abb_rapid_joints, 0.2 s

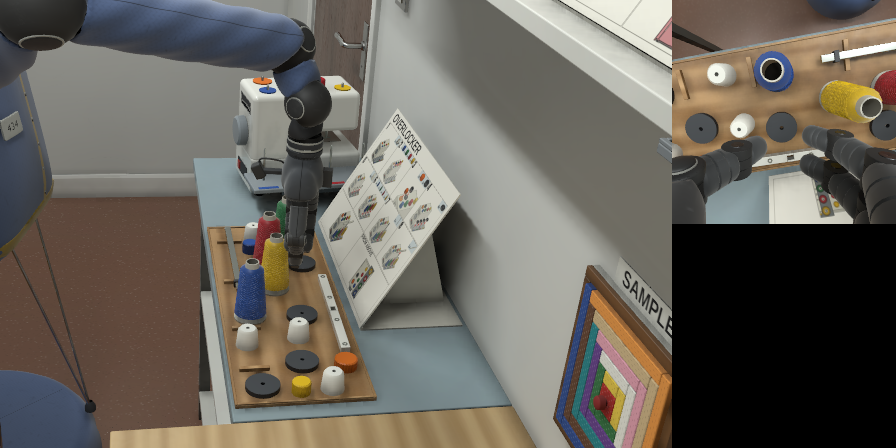R joints 137 40 -135 107 -69 30 59, 735 -323 144, -1 0 -100, 1 100 0, 32, tips 0 -28 177, 15 27 178, -15 27 178. Torso joints 471. Base. Camera 786 -1751 905, 1 90 -45, 100 3 8
MoveAbsJ [137.2,40.2,-135.4,107.0,-69.4,29.7,58.8], vmax, fine, tool0;
g_MoveTo 32.3;
Set_thumb [0.0,-28.1,176.6];
Set_index [15.2,26.7,178.3];
Set_middle [-15.2,26.8,177.8];
Set_torso [470.9];
Set_base [0.0,0.0,0.0];

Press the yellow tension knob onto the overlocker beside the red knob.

MoveAbsJ [136.1,43.6,-136.4,104.9,-71.7,27.3,49.6], vmax, fine, tool0;
Set_thumb [0.0,-27.6,176.6];
Set_index [15.2,26.6,178.3];
Set_middle [-15.2,26.9,177.7];
Set_base [0.0,0.1,0.0];
